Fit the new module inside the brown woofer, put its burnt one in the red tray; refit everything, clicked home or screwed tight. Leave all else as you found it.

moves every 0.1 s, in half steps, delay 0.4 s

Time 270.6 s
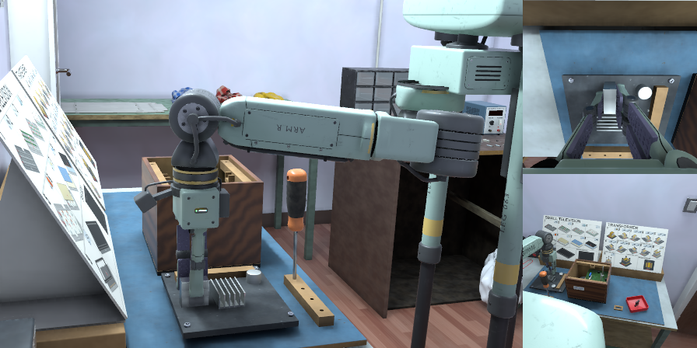C513 R481591467500600500471500596017e571538476

R496402538
R495408554
R493422571
R490434585
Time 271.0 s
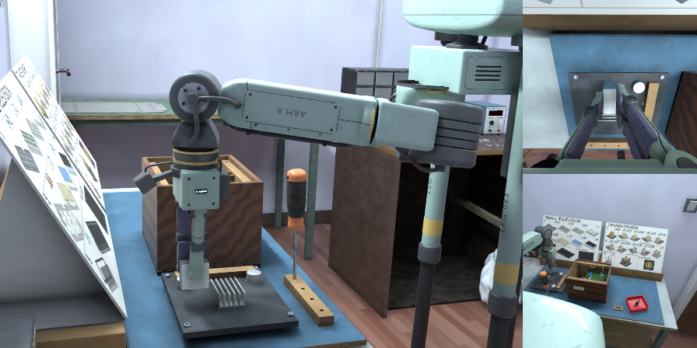C513 R481582468500600500471500596017e570533477

R489450596
R490462598
R490472603
R491480605e470486514
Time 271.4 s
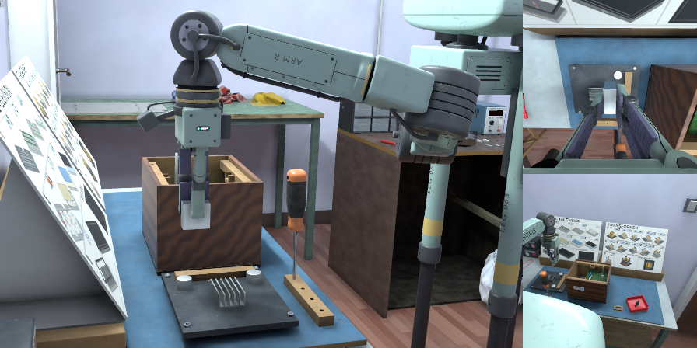C513 R480563479500600499471501596017e568523480

R489486609
R489494609
R490502607
R488510606
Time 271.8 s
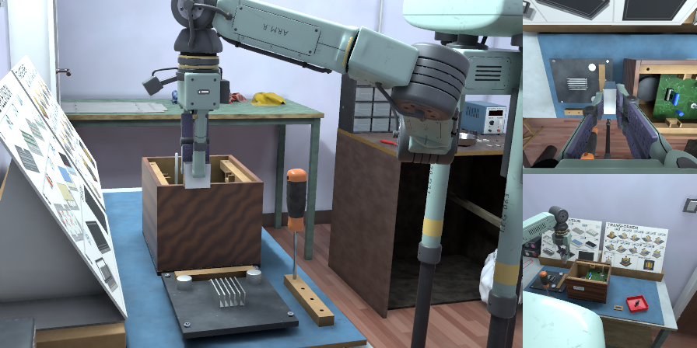C513 R478553503500600499471501596017e562516484

R490526589
R494540564
R498544535
R498536512
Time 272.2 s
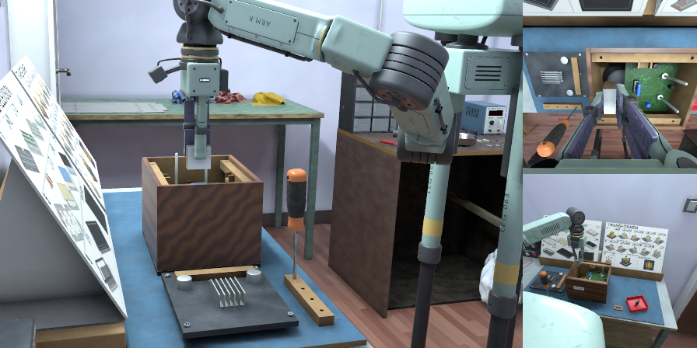C513 R477552523500600499471501596017e556513488

R499520502
hold
hold
hold
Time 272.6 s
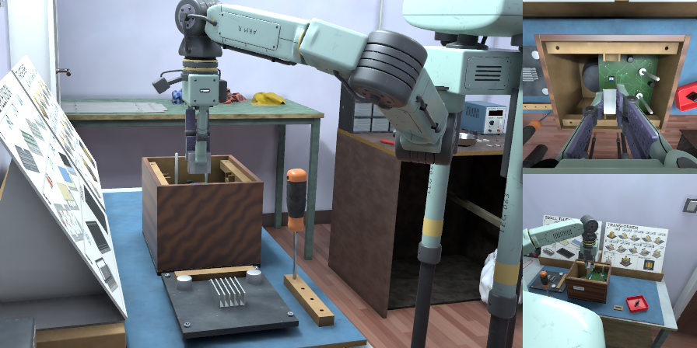C513 R475559538500600499471501596017e550514490

R500514500
R500530500
R500538500
R500536500
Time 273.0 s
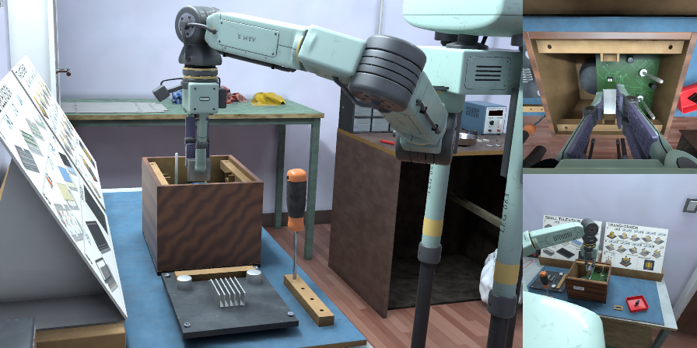C513 R475562538500600500471500596017e550515490

R500534500
R500528500
R500518500
hold
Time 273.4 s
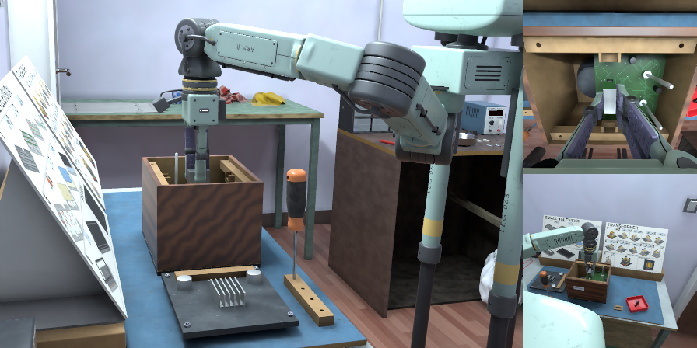C513 R475568538500600500471500596017e550517489

hold
R501516498
R500524500
R500528500
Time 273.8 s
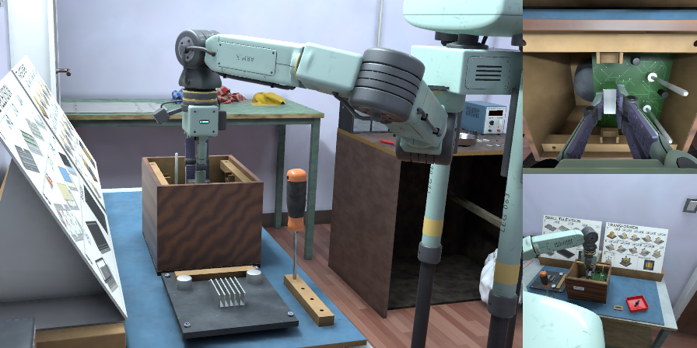C513 R475572538500600500471500596017e550519488

R498532499
R500530500
hold
hold
R500518500
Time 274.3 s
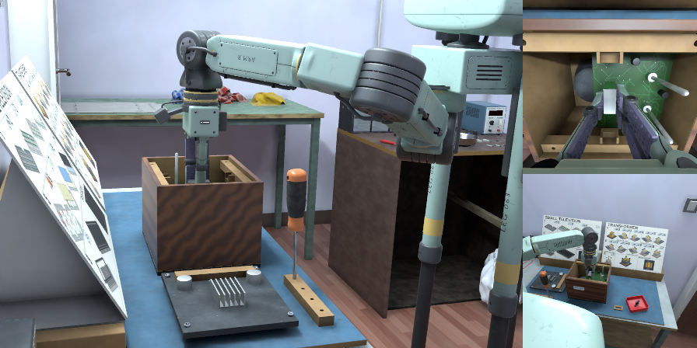C513 R475572538499600500471500596017e550519488

R500506500
R500502500
R500498500
hold
R500496500
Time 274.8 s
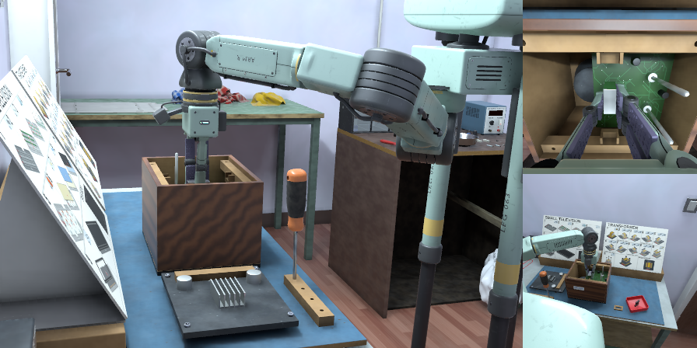C513 R475572538499600500471500596017e550519488

hold
hold
R500496500500500500516
hold
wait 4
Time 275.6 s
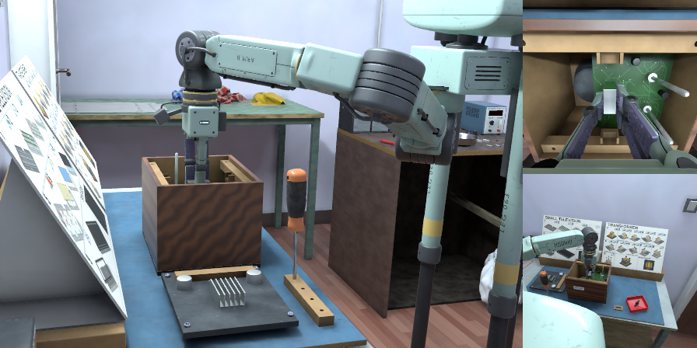C513 R475572538499600500471500596018e550519488

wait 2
R500482500
R501460498500500500503
R504442488
R509438473
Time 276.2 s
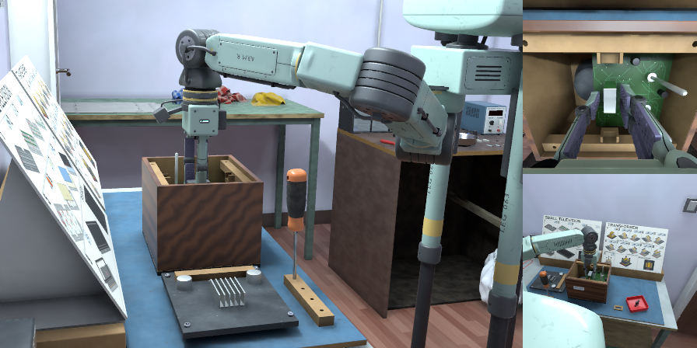C513 R475572538499600500471500596034e550519488

R515446445
R522458419
R527474404
R528486398
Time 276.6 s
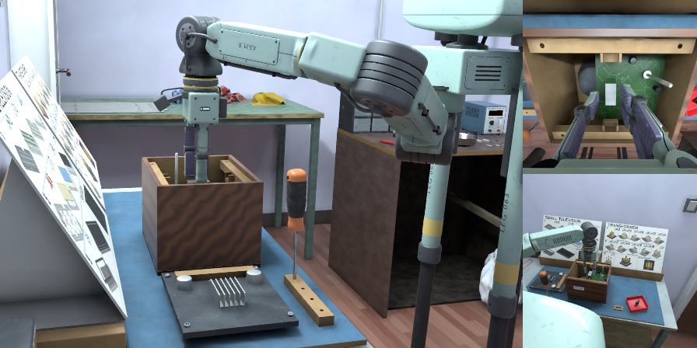C513 R476564537499600500471500596037e551516489

R528498398e548522477
R527512404
R524538414
R519564429
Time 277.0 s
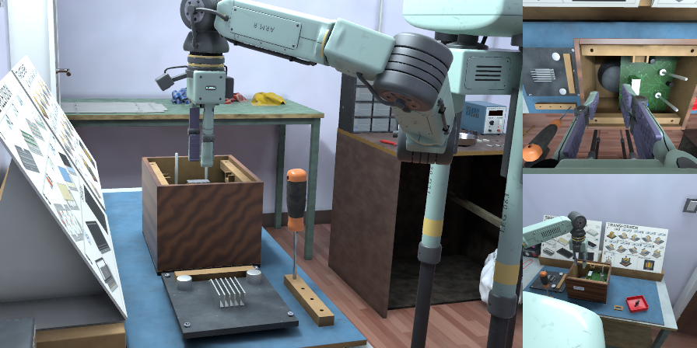C513 R480555519499600500471500596037e563515484

R512584450
R509596469
R506594483
R502582492
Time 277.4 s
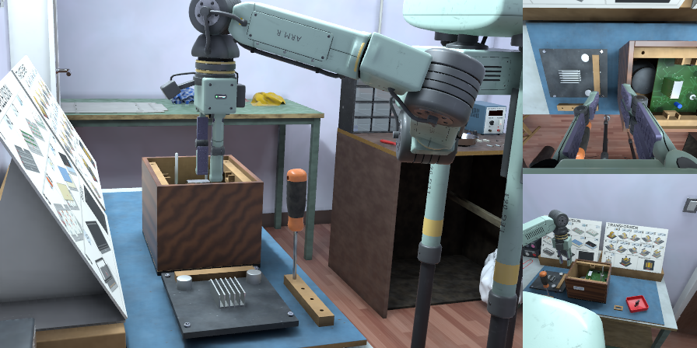C513 R485560499499600500471500596037e572522480

R499562497
R500538500
R502520501
R500504500500500500500
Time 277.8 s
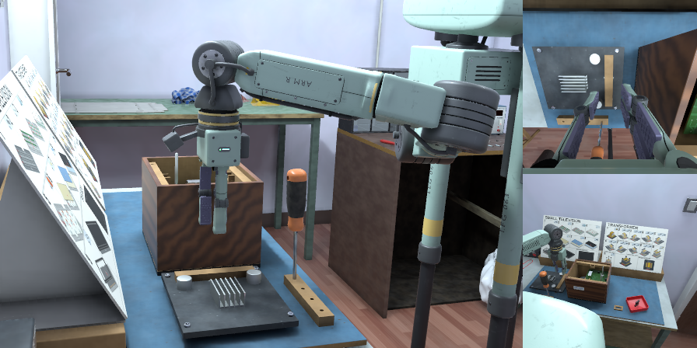C513 R487577493500600500471500596037e575530477

hold
hold
R500520500500500500497
R500538500
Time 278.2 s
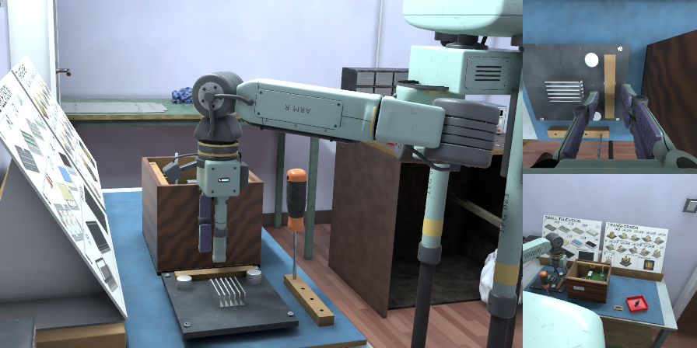C513 R487587493500600500471500596037e576534476

R501544498
R500536500
R500522500
hold
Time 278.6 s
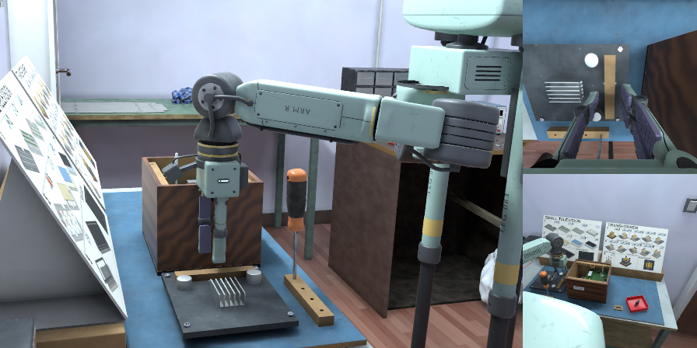C513 R487589493500600500471500596035e576536476

hold
hold
R502500501500500500467
hold
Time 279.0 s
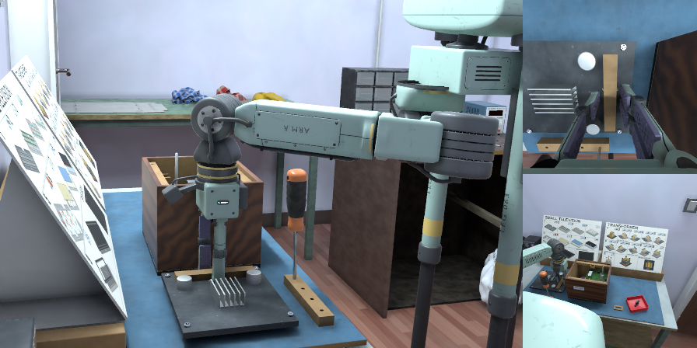C513 R487596493500600500471500596034e576538475

R500500500
hold
hold
hold
hold
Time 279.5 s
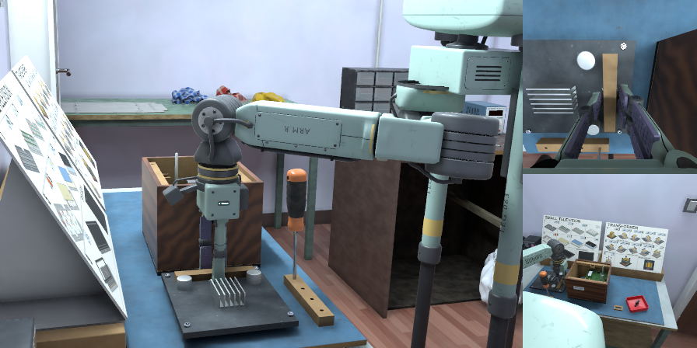C513 R487596493500600500471500596020e576538475

hold
hold
hold
R500478500
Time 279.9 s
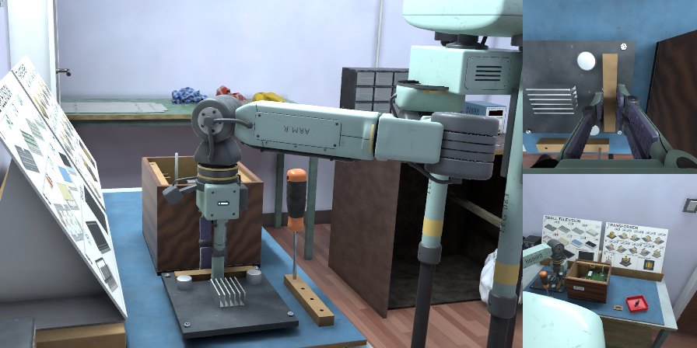C513 R487596493500600500471500596019e576538475

R500454500
R499428502
R499410506
R496398512
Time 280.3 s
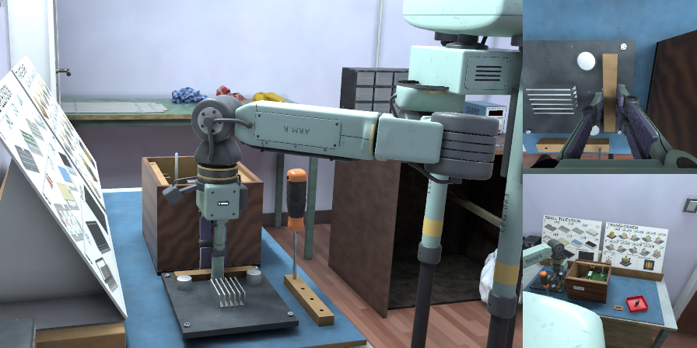C513 R487594493500600500471500596019e576538475

R494396520
R491400531e476454517
R488412545
R481432562
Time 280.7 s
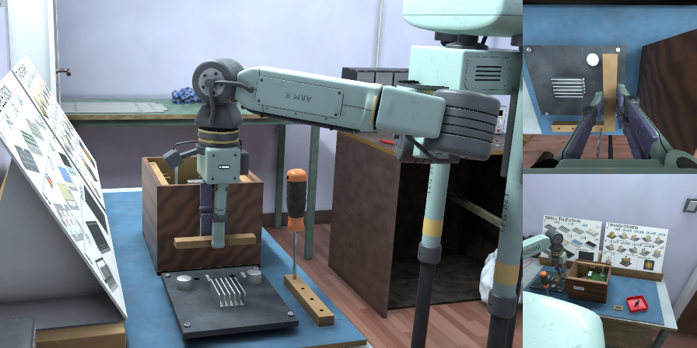C513 R487576494499600500471500596019e575528477

R477454580
R474478594
R473494601
R473502601
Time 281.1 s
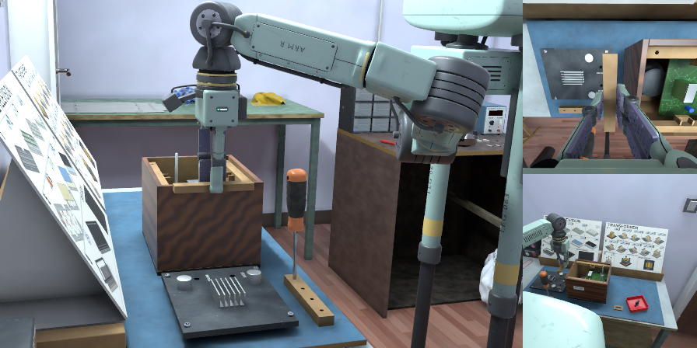C513 R485559501499600500471500596019e571521480

R472506598
R476516582
R482528565
R491534536
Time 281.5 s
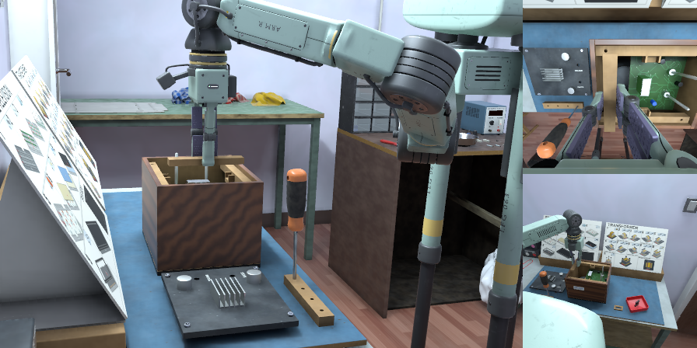C513 R480554522500600499471501596019e561515485

R496530512
R499520502
hold
hold
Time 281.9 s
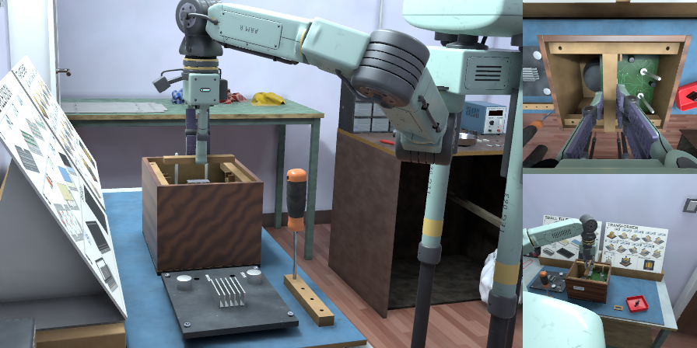C513 R475559538500600499471501596019e550513490

hold
R501510498
R501518498
R500516500
hold
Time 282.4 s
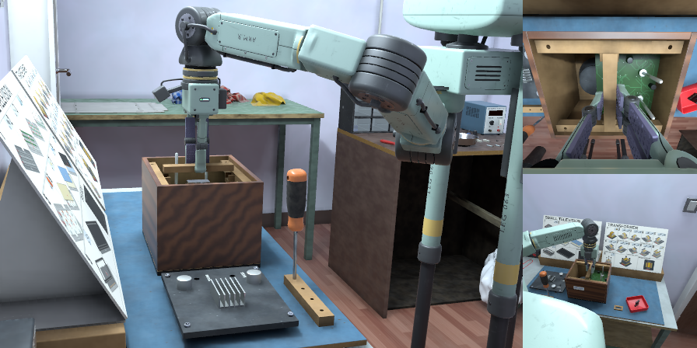C513 R475562539500600500471500596019e550515490

hold
hold
R500506500
R500512500
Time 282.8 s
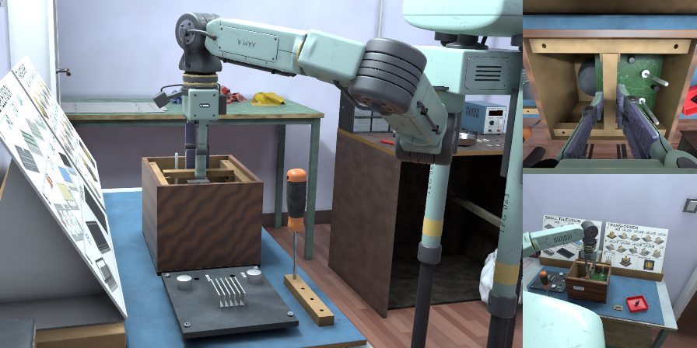C513 R475565538500600500471500596019e550516489

R500510500
hold
hold
R500500500500500500517
hold
